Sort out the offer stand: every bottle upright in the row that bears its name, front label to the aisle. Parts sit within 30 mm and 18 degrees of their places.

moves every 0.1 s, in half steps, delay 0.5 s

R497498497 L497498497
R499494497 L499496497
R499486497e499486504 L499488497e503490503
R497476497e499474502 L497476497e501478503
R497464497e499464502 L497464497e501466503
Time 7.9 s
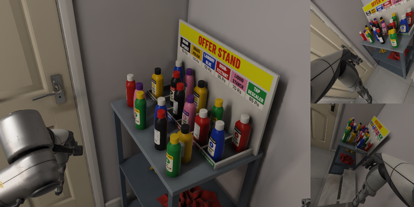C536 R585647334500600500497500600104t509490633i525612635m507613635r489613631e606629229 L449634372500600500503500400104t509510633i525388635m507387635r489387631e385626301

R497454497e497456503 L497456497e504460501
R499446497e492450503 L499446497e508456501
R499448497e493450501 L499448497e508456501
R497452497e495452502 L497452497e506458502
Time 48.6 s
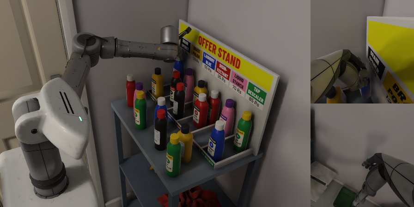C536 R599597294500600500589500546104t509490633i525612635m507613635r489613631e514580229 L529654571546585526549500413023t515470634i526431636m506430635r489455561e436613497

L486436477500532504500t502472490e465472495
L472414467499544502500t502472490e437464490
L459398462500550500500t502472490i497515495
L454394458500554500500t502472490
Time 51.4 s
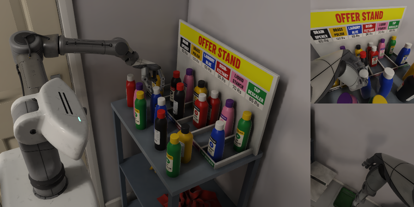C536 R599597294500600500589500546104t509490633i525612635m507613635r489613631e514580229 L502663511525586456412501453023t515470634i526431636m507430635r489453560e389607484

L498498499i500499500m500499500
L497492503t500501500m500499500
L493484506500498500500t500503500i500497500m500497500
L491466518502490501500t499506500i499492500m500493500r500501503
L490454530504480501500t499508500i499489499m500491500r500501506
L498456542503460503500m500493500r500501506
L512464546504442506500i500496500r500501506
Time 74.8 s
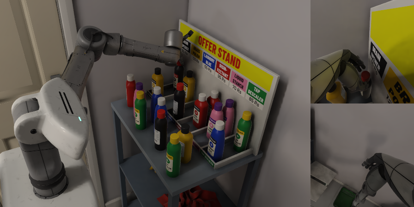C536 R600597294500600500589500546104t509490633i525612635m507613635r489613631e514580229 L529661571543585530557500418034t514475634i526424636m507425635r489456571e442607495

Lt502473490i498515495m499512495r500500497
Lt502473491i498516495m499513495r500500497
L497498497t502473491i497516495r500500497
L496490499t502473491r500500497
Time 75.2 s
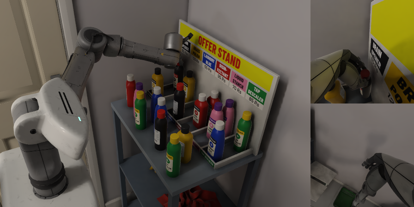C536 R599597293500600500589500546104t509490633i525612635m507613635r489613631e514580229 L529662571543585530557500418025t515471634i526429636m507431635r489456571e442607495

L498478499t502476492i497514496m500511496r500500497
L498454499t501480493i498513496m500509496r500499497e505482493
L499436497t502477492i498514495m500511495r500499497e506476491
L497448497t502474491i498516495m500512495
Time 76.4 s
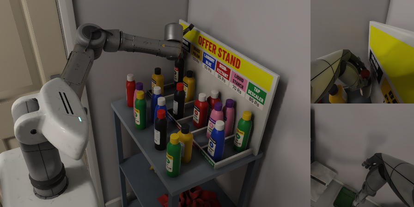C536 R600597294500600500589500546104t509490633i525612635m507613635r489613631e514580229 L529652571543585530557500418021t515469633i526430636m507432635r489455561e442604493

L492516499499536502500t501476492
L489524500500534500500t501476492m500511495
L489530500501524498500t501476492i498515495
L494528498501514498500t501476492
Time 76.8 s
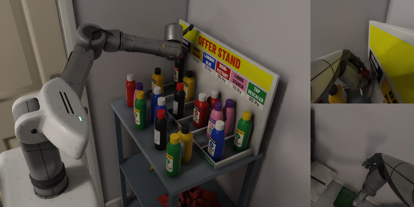C536 R600597294500600500589500546104t509490633i525612635m507613635r489613631e514580229 L529653571544585529555500416021t515469634i526430636m507432635r488454560e441604494

L497520497t501476492i497514495
L500510496t501477492
Lt501477492m499510495
Lt501476492
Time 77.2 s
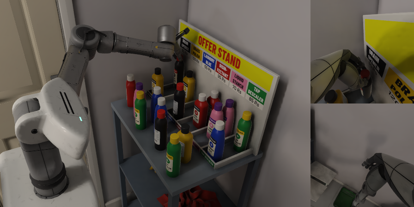C536 R599597294500600500589500546104t509490633i525612635m507613635r489613631e514580229 L529657571547586518535501406022t515469634i526430636m507433635r488454560e434606495

Lt501475491i498515495m499511495
Lt501474491
L498498499t500486496i499508498m500506498
Lt500501500i499500500m501500500
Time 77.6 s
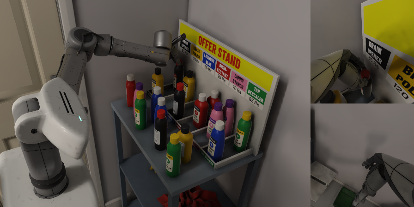C536 R600597294500600500589500546104t509490633i525612635m507613635r489613631e514580229 L528662571548586517531501405022t515469634i526430635m507433635r488454560e433608495

L497496497i499499500m500499500
Lm500499500
L494494498t500500499i500499500m500499500
L493488497t500501500m500498500
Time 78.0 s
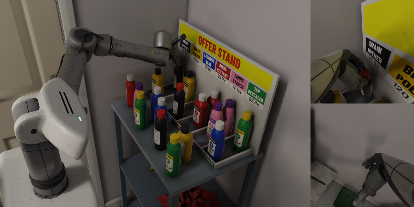C536 R599597294500600500589500546104t509490633i525612635m507613635r489613631e514580229 L528662571548586517531501405022t515469634i526430636m507433635r488454560e433608495

L480478492498502506500t499504500i500496500m500495500r500500501
L462468483495508513500t499507500i500492499m500490500r500502505e479478494
L445468471492516525500t499509500i500491499m500489500r501503507e470470490
L432478460490524541500t499506500i500494500m500492500r501503507e471476491
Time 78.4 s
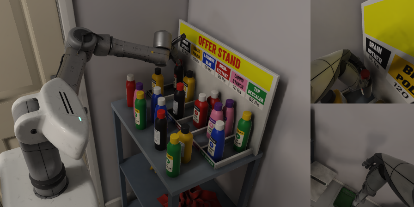C536 R599597294500600500589500546104t509490633i525612635m507613635r489613631e514580229 L528661571548586517531501405026t515472634i525428636m507431635r488454560e432608495

L430492455490528552500r501501506
L435502457490528552500r500500504
L451508465493524545500m500499500
L465508475496518533500
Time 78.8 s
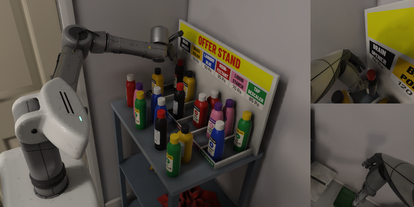C536 R599597294500600500589500546104t509490633i525612635m507613635r489613631e514580229 L521657567541591512526501403040t514478634i525421635m507422635r489456564e427603494

L480504486497510518500r500500501
L490500494499504508500
hold
hold
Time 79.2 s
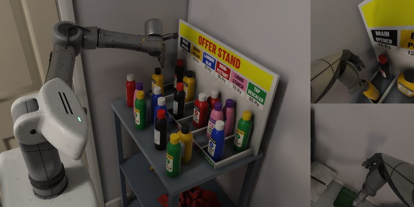C536 R599597294500600500589500546104t509490633i525612635m507613635r489613631e514580229 L506657559509600501506501400047t513481634i525418636m507418635r489457570e422601493

hold
L497518497t500497500i500504500m500504500
L493536495t501493501i500507500m500507500
L493538497t502490501i500510500m500510500
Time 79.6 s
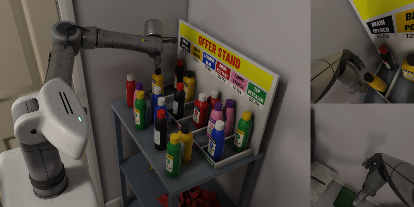C536 R599597294500600500589500546104t509490633i525612635m507613635r489613631e514580229 L503658557500600500502500400047t513481634i525418636m507418635r489457571e422601493

L496528499t502489500i500511500m500510500
L498518499t502490500i500506500m500505500
L499508497t501496500i500499500m500505500
L499504497t500496498i499506498m500502499
Lt501486495i498513496m499507497r500499497
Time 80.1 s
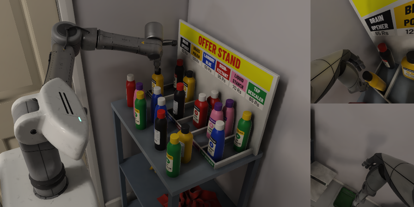C536 R599597294500600500589500546104t509490633i525612635m507613635r489613631e514580229 L503663556500600500502500400038t514477634i525423636m507423635r489457571e421603493

Lt502475491i498518495m499511495r500500497
Lt503472490i498518495m499511496r500500497
Lt502472490r500500497
L499498497t502473490i497519494r500500497
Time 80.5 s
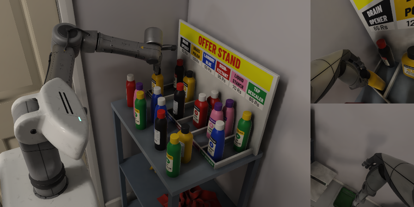C536 R599597294500600500589500546104t509490633i525612635m507613635r489613631e514580229 L503666557500600500502500400024t515469635i526427636m507430636r489457571e421603493

L499490497t502473490r500500497
L499478497t502473490r500499497
L498454499t502477492i496517494m500506497r500499497e504482495
L497436497t502475491i496518494m500507497r500499497
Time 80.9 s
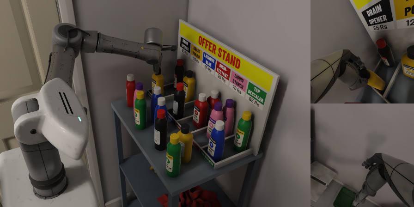C536 R599597294500600500589500546104t509490633i525612635m507613635r489613631e514580229 L503666557500600500502500400020t516468634i527429636m506434634r489457568e421603493

L497448497t502476491r500499497
Lt501476491
L500494500t501476492r500499499
Lt501476492r500499499
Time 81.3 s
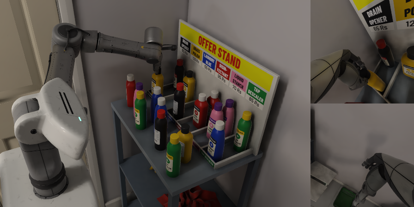C536 R600597294500600500589500546104t509490633i525612635m507613635r489613631e514580229 L503664557500600500502500400020t516468634i527429636m506434634r489456564e421602493

Lt501476492
Lt501476492m501506497
L504494489501500498500t501477492
L519492480501502496500t501477492
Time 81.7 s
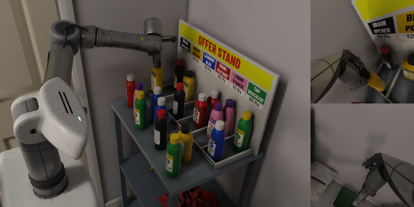C536 R599597294500600500589500546104t509490633i525612635m507613635r489613631e514580229 L503656557500600500502500400020t516468634i526429636m506434634r489455561e421600492

L544490466503502497500t501477492
L573490452503504499500t501477492
L591498446500506500500t501476491
L587516451t501476491e574492497
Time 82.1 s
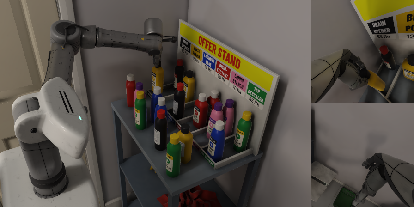C536 R599597294500600500589500546104t509490633i525612635m507613635r489613631e514580229 L503656557500600500502500400020t516468634i526429636m506434634r489454560e421600492

L566532464500504500500t501476491
L537538483t501476491i497519494
L515536495t501475491m500507497
L502526501t501475491
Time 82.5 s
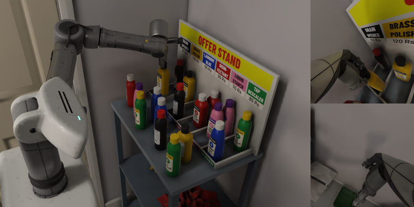C536 R599597294500600500589500546104t509490633i525612635m507613635r489613631e514579229 L515655549502600501499501400020t516468634i526429636m507434634r489454560e430599492

L498514499t500475491
Lt500475491
Lt500476491
L498498499t500476491
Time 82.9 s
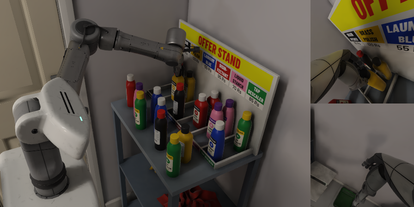C536 R600597294500600500589500546104t509490633i525612635m507613635r489613631e514580229 L527663543501600501497501400020t516468633i526429636m507434634r489454560e439600493

Lt500476492
Lt500488497i498510498m500503499
Lt500499500i500500501m500500501
L498496499t500501500i500499500m500499500
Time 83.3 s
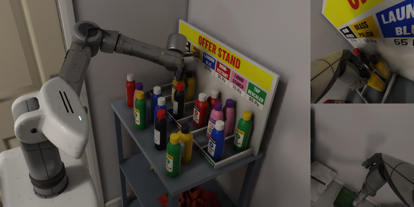C536 R599597294500600500589500546104t509490633i525612635m507613635r489613631e514580229 L527666543501600501497501400020t516468633i527429636m507434634r489454560e439601493

hold
L498494499t500500499i500499499m500499499
L496486499t500500499m500498500
L489472496501504498500t499504500i500495500m500494500r500500501
L475454492501512498500t499509501i499493500m500490501r500502505
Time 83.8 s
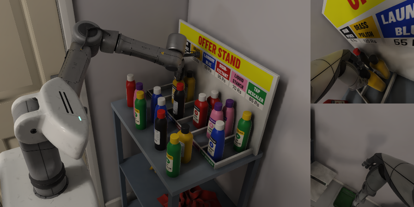C536 R599597294500600500589500546104t509490633i525612635m507613635r489613631e514580229 L527666543501600501497501400023t515470634i527427637m507433635r489454560e439601493

L452446481500524500500t498511501i499492500m500488501r500501506
L426452464499540502500t499507500i499495499r500501506
L410466451499550502500r500501506
L404478444497554501500r500501505
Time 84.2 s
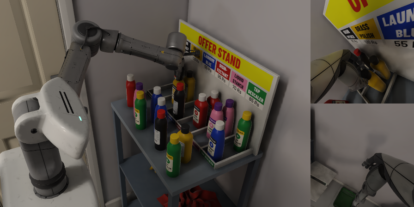C536 R600597294500600500589500546104t509490633i525612635m507613635r489613631e514580229 L527663543502600501496501400027t515471633i527425636m507430634r489454560e438600493

L403488440497556501500
L404494438497558503500
L410500440497556503500
L420506447497550501500e407540463
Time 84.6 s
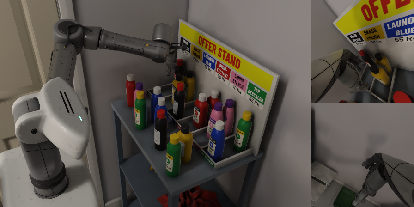C536 R599597294500600500589500546104t509490633i525612635m507613635r489613631e514580229 L513654537502600502470502405047t513481634i526418635m507419635r489456568e416600492

L435510457497540501500e428540469
L455510471497528501500
L476508484499516502500
L490504492
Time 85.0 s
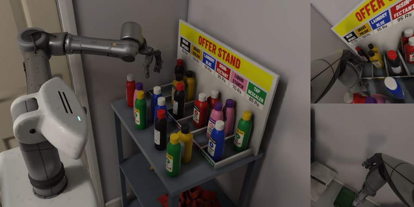C536 R599597294500600500589500546104t509490633i525612635m507613635r489613631e514579229 L494652524501600501435501424047t513481634i526418635m507418635r489456571e389607485

hold
hold
hold
L498518499t500497500i500503500m500503500
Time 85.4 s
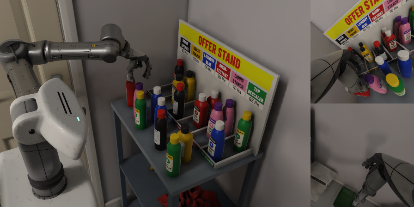C536 R599597294500600500589500546104t509490633i525612635m507613635r489613631e514579229 L484654518500600501420501440047t513481634i526418635m507418635r489456571e378613479

L497538497t501493500i500506500m500507500
L497540497t502490500i500509500m500510500
L499528497t502489500i500511500m500511500
L499516497t501491500i500511500m500505500
L499508497t499501500i500499500m500500499
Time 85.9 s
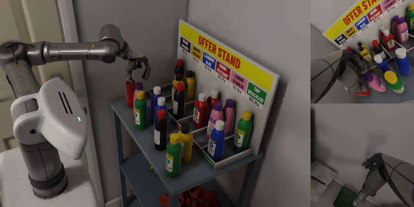C536 R599597294500600500589500546104t509490633i525612635m507613635r489613631e514579229 L484655518500600500420500441047t513481634i526418635m507418635r489456571e377613479

L496504499t500491497i499502498m500504497r500500498
Lt501479493i498507497m500510496r500500497
Lt502475491i498511496m500512495r500500497
L498500499t501478492r500500497
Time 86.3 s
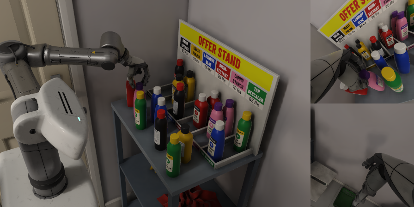C536 R599597294500600500589500546104t509490633i525612635m507613635r489613631e514579229 L484662517500600500420500441026t515470634i526428635m507429636r489456571e377613479

Lt502476491i498514496m499514495r500500497
L499498497t502476492r500500497
L499490497t502476492r500499497
L499476497t502476491r500499497
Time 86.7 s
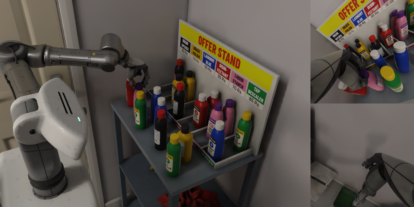C536 R599597294500600500589500546104t509490633i525612635m507613635r489613631e514579229 L484663517500600500420500441023t516468633i525428635m507429634r489456568e377613479

L498454499t502475491r500499497
L498438499t501475491m500513495r500499497
L499452497t501475491
L499478497t501475491r500499499
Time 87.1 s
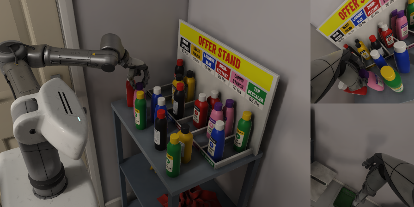C536 R599597294500600500589500546104t509490633i525612635m507613635r489613631e514579229 L484663517500600500420500441022t516468633i525429635m506430634r489456565e377613479

L499494497t501475491
Lt501475491
L498494499t501475491
L497476497498506499500t501475491
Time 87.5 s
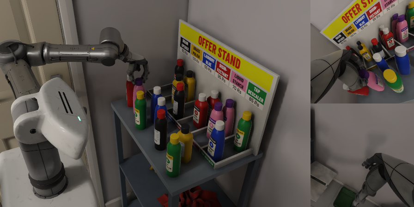C536 R599597294500600500589500546104t509490633i525612635m507613635r489613631e514579229 L483654518500600500420500441022t516468633i525429635m506430634r489454561e377613479

L498454495498514499500t501475491
L499420493500522500500t501475491
L502390490500530500500t501475491
L511374483500538500500t501475491
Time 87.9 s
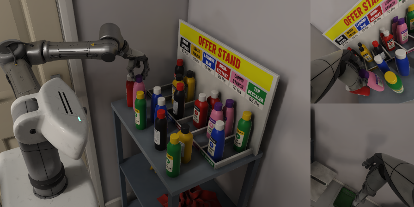C536 R599597294500600500589500546104t509490633i525612635m507613635r489613631e514579229 L484653517500600500420500441022t516468633i525429635m506430635r489454560e377613479

L520374478500540500500t500475491
L542390470500540500500t500475491
L564414463500542500500t500475491
L589450456500542500500t500475491
